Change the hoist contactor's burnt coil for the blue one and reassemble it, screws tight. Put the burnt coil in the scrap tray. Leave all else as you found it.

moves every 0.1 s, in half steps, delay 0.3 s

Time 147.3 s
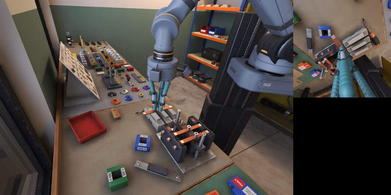C533 R513587367501600500441501581012e553470365

R425572522
R447578515
R468578509500498502500
R488558502
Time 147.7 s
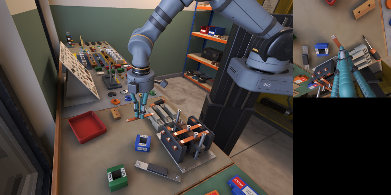C533 R495602372501600500440501580012e536486369

R496532499
hold
hold
R500500500
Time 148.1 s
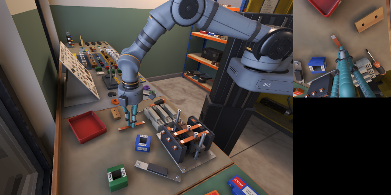C533 R488617374501600500439501579012e527500372

hold
hold
hold
hold
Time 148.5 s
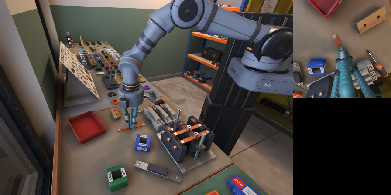C533 R488618374500600500439500579012e527501372

hold
hold
hold
hold
